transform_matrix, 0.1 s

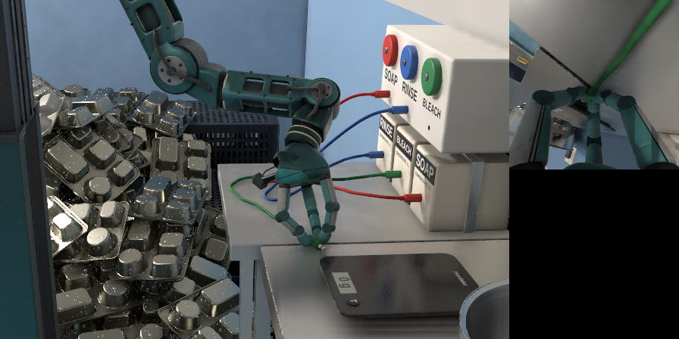R 433 -268 914, 18 -50 -85, 95 32 1, 7, tips 0 -23 151, 4 2 151, -6 3 153. Base. Camera 176 -1273 1414, 14 93 -35, 99 -14 2
matrix: -0.266 0.948 0.176 0.433 0.804 0.319 -0.502 -0.268 -0.532 0.008 -0.847 0.914; gripper: 0.007; thumb: 0.000 -0.023 0.151; index: 0.004 0.002 0.151; middle: -0.006 0.003 0.153
base: 0.000 0.000 0.000

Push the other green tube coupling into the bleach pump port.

matrix: -0.267 0.947 0.179 0.434 0.807 0.321 -0.496 -0.269 -0.527 0.013 -0.850 0.910; gripper: 0.026; thumb: 0.000 0.000 0.138; index: -0.026 -0.015 0.122; middle: 0.028 -0.016 0.120
